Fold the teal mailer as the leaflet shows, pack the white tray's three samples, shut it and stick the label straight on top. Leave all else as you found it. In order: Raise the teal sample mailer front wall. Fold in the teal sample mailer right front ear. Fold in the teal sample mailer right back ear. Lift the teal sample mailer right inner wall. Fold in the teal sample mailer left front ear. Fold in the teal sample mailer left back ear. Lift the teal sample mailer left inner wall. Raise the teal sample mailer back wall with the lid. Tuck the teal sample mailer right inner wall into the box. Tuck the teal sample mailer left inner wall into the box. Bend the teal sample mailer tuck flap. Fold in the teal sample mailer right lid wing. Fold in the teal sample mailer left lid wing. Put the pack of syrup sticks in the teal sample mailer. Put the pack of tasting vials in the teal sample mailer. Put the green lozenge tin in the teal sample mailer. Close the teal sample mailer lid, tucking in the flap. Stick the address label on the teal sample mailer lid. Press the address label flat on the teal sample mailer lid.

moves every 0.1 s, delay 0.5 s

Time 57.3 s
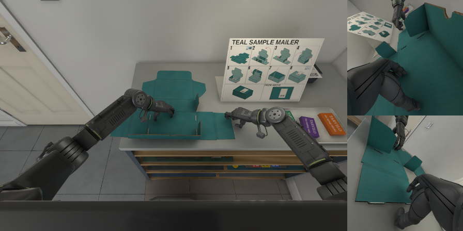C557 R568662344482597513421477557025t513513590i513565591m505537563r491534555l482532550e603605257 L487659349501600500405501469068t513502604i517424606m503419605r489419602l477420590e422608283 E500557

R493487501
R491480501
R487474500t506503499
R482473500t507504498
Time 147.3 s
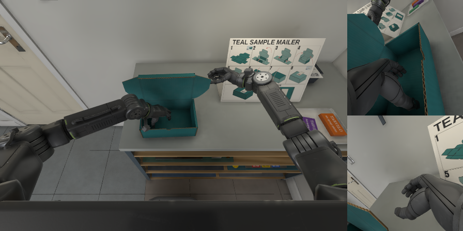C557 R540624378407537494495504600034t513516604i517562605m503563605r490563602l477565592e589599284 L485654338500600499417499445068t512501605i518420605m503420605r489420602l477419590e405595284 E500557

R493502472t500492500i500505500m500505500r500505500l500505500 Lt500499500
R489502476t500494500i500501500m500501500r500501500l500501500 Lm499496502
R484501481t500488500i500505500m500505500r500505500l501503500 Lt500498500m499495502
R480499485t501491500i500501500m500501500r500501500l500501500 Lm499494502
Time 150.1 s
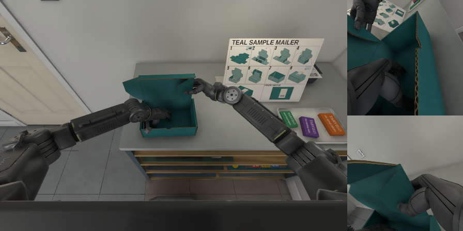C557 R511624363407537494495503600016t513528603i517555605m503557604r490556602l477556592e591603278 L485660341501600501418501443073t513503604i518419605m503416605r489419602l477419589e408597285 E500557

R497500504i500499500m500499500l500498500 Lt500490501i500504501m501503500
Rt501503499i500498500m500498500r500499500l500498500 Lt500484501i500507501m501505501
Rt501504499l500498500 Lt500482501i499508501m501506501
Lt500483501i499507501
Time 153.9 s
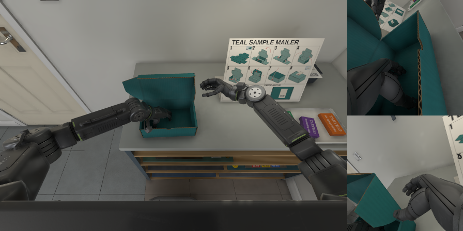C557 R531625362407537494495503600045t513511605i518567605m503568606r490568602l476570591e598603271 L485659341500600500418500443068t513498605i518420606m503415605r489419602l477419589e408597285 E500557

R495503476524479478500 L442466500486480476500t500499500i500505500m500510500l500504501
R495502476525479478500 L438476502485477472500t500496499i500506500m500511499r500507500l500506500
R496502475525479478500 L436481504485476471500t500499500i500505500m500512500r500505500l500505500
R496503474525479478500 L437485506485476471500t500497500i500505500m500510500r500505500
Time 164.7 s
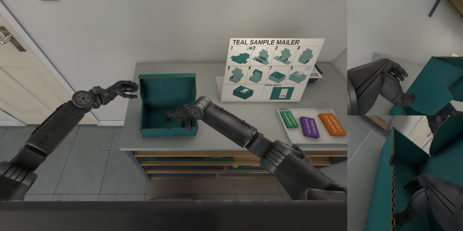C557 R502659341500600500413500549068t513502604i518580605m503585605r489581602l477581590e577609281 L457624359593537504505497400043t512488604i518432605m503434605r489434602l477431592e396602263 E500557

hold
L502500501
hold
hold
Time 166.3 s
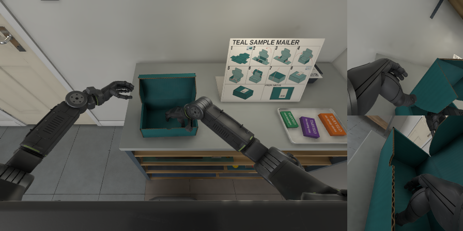C557 R502659341500600500413500549069t513501604i518581605m503585605r489581602l477581590e573614276 L453625359593537504505497400044t512489604i517432605m503432605r489432602l477430592e396602262 E500557

hold
hold
R504486497 L502502485504505504500e493497491
R503462496 L503504468507510508500
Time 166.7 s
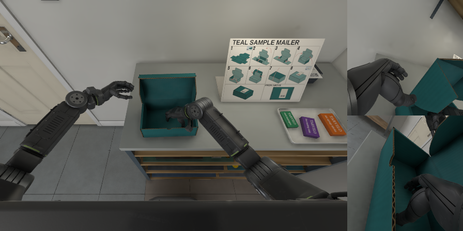C557 R502659341500600500413500549069t513502604i518581605m503585605r489581602l477581590e567618272 L453625359593537504505497400044t512489604i517432605m503432605r489432602l477430592e396602262 E500557

R501432492e521485518 L506505449511514511500
R499416485501500501500t500498500m500496500e524480522 L510505437513516513500
R501429483505502507500 L518503432516519515500
R506451484510504515500 L528503434517521517500
R518465481515506523500 L539500444518524518500
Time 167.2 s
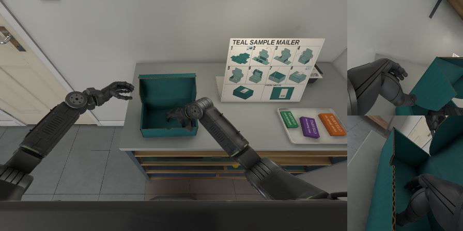C557 R502656340500600500413500549071t512499604i518580605m503585605r489581602l477581589e567618271 L454625355592540501501500400044t512489604i517432605m503432605r489432602l477430592e394601259 E500557

R531467474518507527500 L549498455519525519500
R546468466518507528500 L557495469520525519500
R556472461517507526500 L563493480520525519500
R563478459516506523500 L568491492520525520500
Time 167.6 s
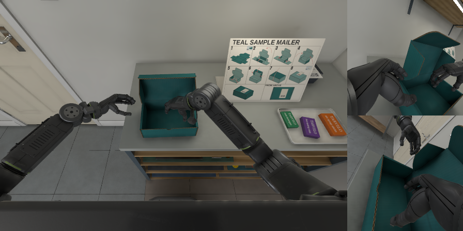C557 R502635337496600503413495550071t512498604i518581605m503581605r489581602l477581589e573614275 L457627338585553493485513402044t512489604i517432605m503432605r489432602l477430592e389599250 E500557

R566483460515505521500e570450423 L570490501520525520500
R564486463513504519500e562440432 L568491507519523519500
R561489468511505516500e532457431 L564492509518522518500
R560488469510506515500e494484423 L555493508517520517500
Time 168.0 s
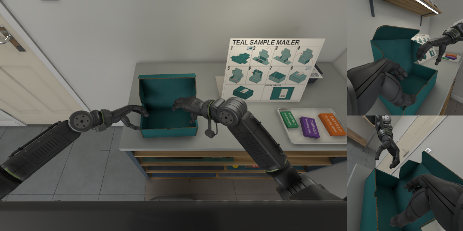C557 R513624328466591525425458552071t512497604i518580605m503581605r489581602l477581589e591615252 L474627323566574485452527417044t512489604i517432605m503432605r489432602l477430592e389598252 E500557

R561485466510506515500e464506416 L546495505517519516500
R560477460511505515500e451510420 L531497502513515512500
R556470456512505515500e451504431 L518498500508510507500
R548461454511505514500
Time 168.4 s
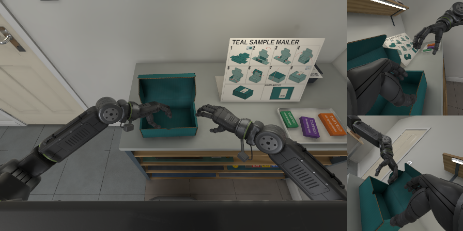C557 R532618316449576539439436547071t512497604i518580605m503581605r489581602l477581589e610600228 L495625324545589487426529439044t512489604i517432605m503432605r489432602l477430592e401604269 E500557

R538454453510504513500e456496451
R527452455509503512500e450502462
R517456457508502511500e444510471
R508468466506502508500e452511482
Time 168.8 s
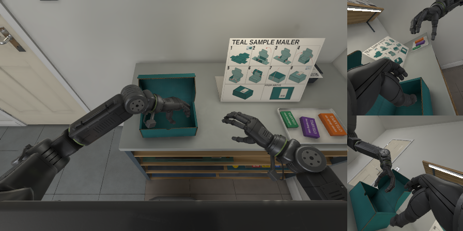C557 R551612305440562550454422542071t512497604i518580605m503581605r489581602l477581589e598601203 L507625326529596495412524458044t512489604i517432605m503432605r489432602l477430592e412604281 E500557

R503482479e469508491
R500492490
hold
hold
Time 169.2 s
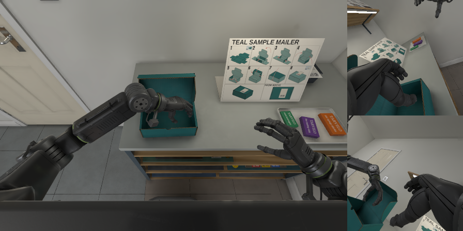C557 R561599293435550558466413536071t512497604i518580605m503581605r489581602l477581589e587600191 L508625327528596495412524460044t512489604i517432605m503432605r489432602l477430592e413604282 E500557

hold
hold
hold
R499499499 L498499498
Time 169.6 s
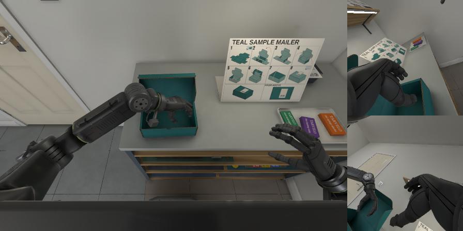C557 R563592287434544560471410534071t512497604i518580605m503581605r489581602l477581589e576603186 L508624327528596495412524460044t512489604i517432605m503432605r489432602l477430592e413604282 E500557

R499499498 L497499498
hold
R499499498
hold
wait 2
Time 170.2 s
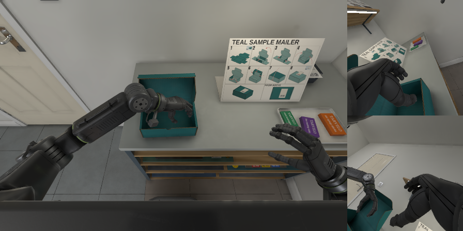C557 R563592287433544560471410533071t512497604i518580605m503581605r489581602l477581589e575603186 L507624326528596495412524460044t512489604i517432605m503432605r489432602l477430592e413604281 E500557

B501493499
B503479496
R502500500500500501500 B504464493
B505454491
R508502500 B506449490
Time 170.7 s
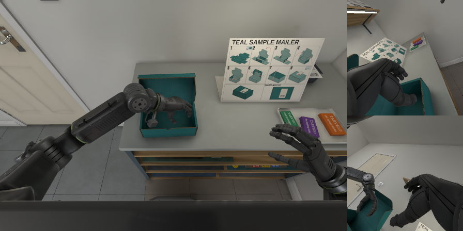C557 R562592287433544560471410533071t512497604i518580605m503581605r489581602l477581589e575603186 L507624326528596495412524460044t512489604i517432605m503432605r489432602l477430592e412604281 E500557

B506449491
B505456492
B504468494
B502484497
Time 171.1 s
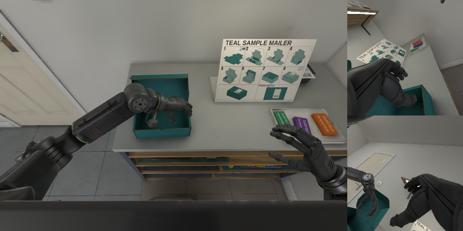C557 R564591287434544560471410533071t512497604i518580605m503581605r489581602l477581589e575603186 L508624326529596495412525460044t512489604i517432605m503432605r489432602l477430592e413604281 E500557

B501491498
B503484497
B505469494
B507456492
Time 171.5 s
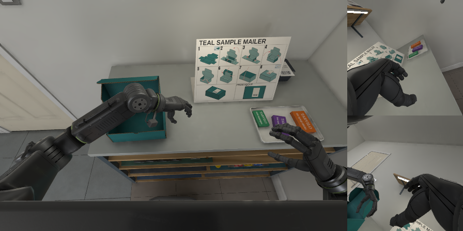C557 R562592286433543560472410533071t512497604i518580605m503581605r489581602l477581589e571603186 L506624326528596495412524460044t512489604i517432605m503432605r489432602l477430592e408604280 E500557

B508449490
B509448490
B508454491
B506466494
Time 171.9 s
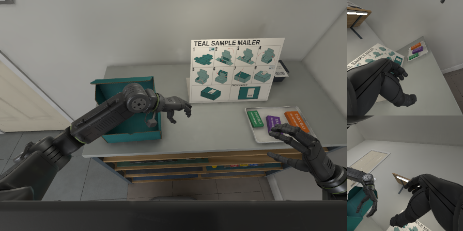C557 R563591287434544560471410533071t512497604i518580605m503581605r489581602l477581589e579603187 L508624327529595495412525460044t512489604i517432605m503432605r489432602l477430592e417604282 E500557

B503482497
B501491498
B503486497
B506472494
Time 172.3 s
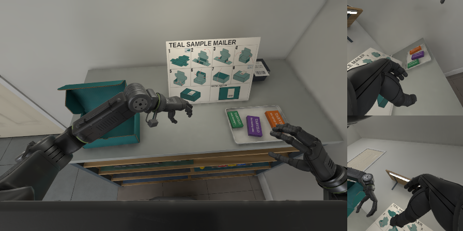C557 R562592287433543560472410533071t512497604i518580605m503581605r489581602l477581589e572603186 L506624326528596495412523460044t512489604i517432605m503432605r489432602l477430592e410604281 E500557

B509459492
B510450490
B511448490
B510454490
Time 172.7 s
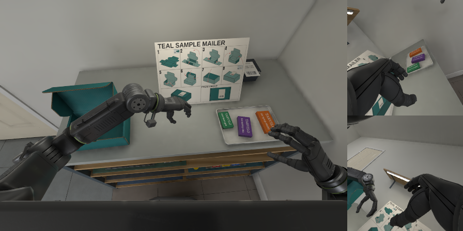C557 R562591287433544560471410533071t512497604i518580605m503581605r489581602l477581589e576603186 L507624326529596495412525460044t512489604i517432605m503432605r489432602l477430592e414604281 E500557

B507465493
B504480496
B502490498
B503487497
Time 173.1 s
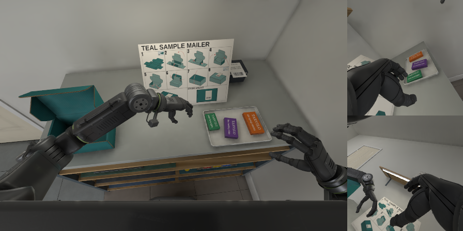C557 R562592287433543560472410534071t512497604i518580605m503581605r489581602l477581589e574603186 L507624326528596495412524460044t512489604i517432605m503432605r489432602l477430592e412604281 E500557

B507474494
B511459492
B512450490
B512448489
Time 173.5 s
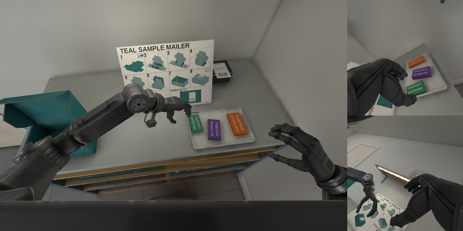C557 R561592286433543560472410533071t512497604i518580605m503581605r489581602l477581589e572603185 L506624326528596495412524460044t512489604i517432605m503432605r489432602l477430592e409604280 E500557

B512454490
B509464493
B505479496
hold
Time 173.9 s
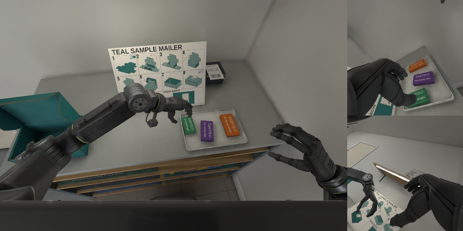C557 R564592287433544560472410533071t512497604i518580605m503581605r489581602l477581589e577603186 L508624326529596495412524460044t512489604i517432605m503432605r489432602l477430592e415604282 E500557

hold
hold
hold
hold
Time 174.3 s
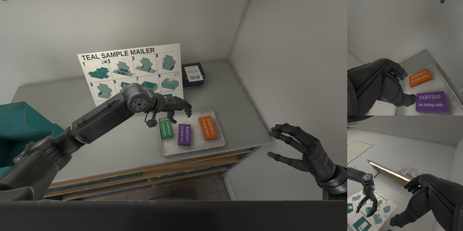C557 R561592286433543560472410533071t512497604i518580605m503581605r489581602l477581589e571603185 L506624326528596495412524460044t512489604i517432605m503432605r489432602l477430592e409604280 E500557

hold
hold
hold
hold
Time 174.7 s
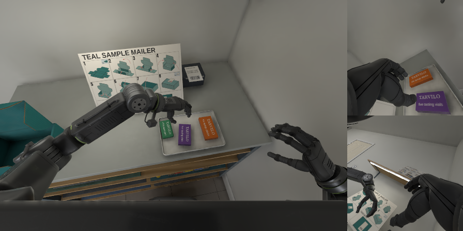C557 R563592287433544560472410533071t512497604i518580605m503581605r489581602l477581589e576603186 L507624326529596495412524460044t512489604i517432605m503432605r489432602l477430592e414604282 E500557

hold
hold
L514506502501504504500t500502500i500498500m500498500r500497500l500498500
L528513506502507508500t500508500i500492500m500492500r500492500l500495499
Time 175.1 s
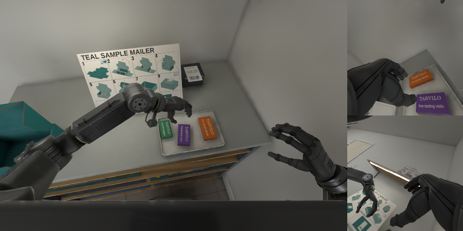C557 R562592287433543560472410533071t512497604i518580605m503581605r489581602l477581589e575603186 L507624326528596495412524460044t512489604i517432605m503432605r489432602l477430592e412604281 E500557

L543519510503510511500t500513500i500487500m500487500r500488500l500491498
L553522512504511513500t500515500i500487500m500484500r500485500l500489496
L558523513505512513500t500511500l500491496
L559523513505512513500t500506500i500496500r500493500l499493497
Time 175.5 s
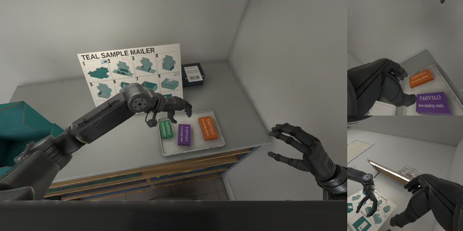C557 R562592287433543560472410533071t512497604i518580605m503581605r489581602l477581589e575603186 L508625326528596495411523460045t512490604i517432605m503432605r489432602l477429592e413604282 E500557

L552525511504512512500i500496500m500498500
L542525508504510511500
L526519505503507507500
hold
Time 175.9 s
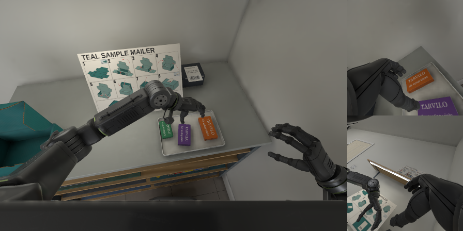C557 R562592287433543560472410533071t512497604i518580605m503581605r489581602l477581589e575603186 L523632330514599496405512472077t512506604i517417605m503415605r489416602l477418589e430603291 E500557

L503503500
hold
hold
hold
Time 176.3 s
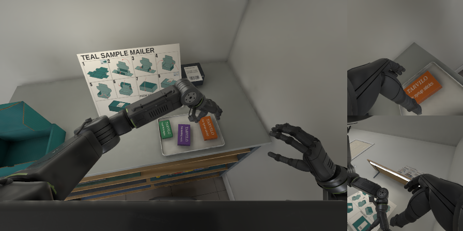C557 R562592286433543560472410533071t512497604i518580605m503581605r489581602l477581589e574603186 L537640334501600498401501484081t512508604i517413605m503414605r489413602l476414587e448599297 E500557

L500515498500499500500t500498501r500503500l500502501
L500530498500497500500t500493502i500502501m500502500
L500539497t500498500i500501500r500502500l500501500
L499537498t500498500i500501500m500501500l501500500
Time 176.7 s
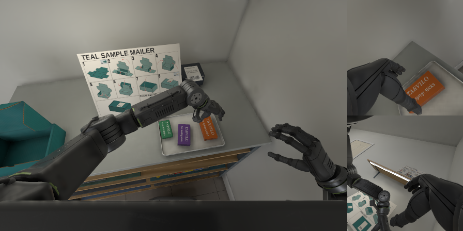C557 R562592286433543560472410533071t512497604i518580605m503581605r489581602l477581589e575603186 L538641334500600499401500485081t512508604i517413605m503414605r489413602l476414587e450599297 E500557

L499531498t500493501i500504501m500502500
L499524499t501500500i500501500m500501500
L499516499t500496501i500504501m500502500l500501500
L499509499t500506499i500498500m500499500
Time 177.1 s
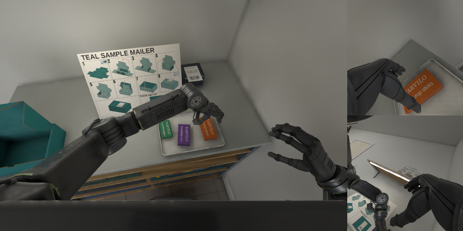C557 R562592287433543560472410533071t512497604i518580605m503581605r489581602l477581589e574603186 L538646334500600499401500483077t512504605i517414605m503415605r489415602l476416588e450601296 E500557

Lt500506499m500499500
Lt500505499l500501501
L499500499
Lt500498500m500503500r500503500l500511504
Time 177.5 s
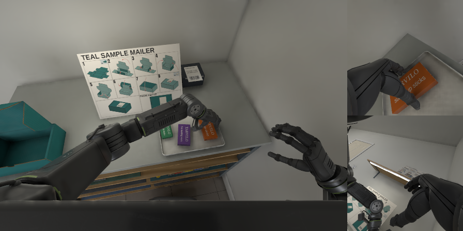C557 R562592287433543560472410533071t512497604i518580605m503581605r489581602l477581589e574603186 L538657334500600499402500483072t513501606i517417606m503416605r489415602l477416588e453604292 E500557

Lt500496500i500503500m500505500r500505500l500503501
Lm500505500r500505500l500502501
Lt500497500i500503500m500505500r500505500l500503501
Lt500496500i500503500m500505500r500505500l500510502
